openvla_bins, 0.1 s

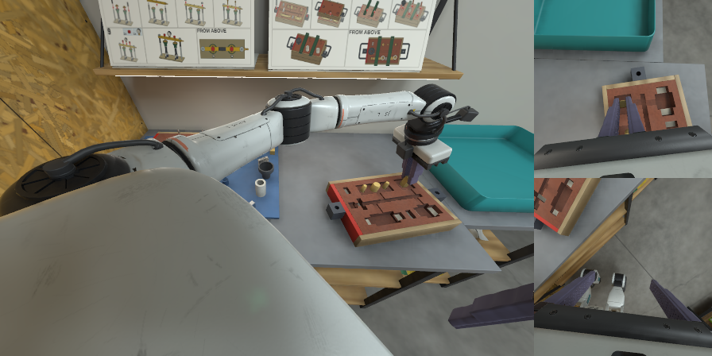R 303 226 200, 0 70 72, 61 57 -55, 128. L 443 -2 552, 40 60 70, 16 70 -69, 15. Base. Head 52 46. Camera 468, 0 -70 -71

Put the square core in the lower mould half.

128 128 128 128 128 128 255 128 129 129 128 128 128 0 128 128 128 128 128
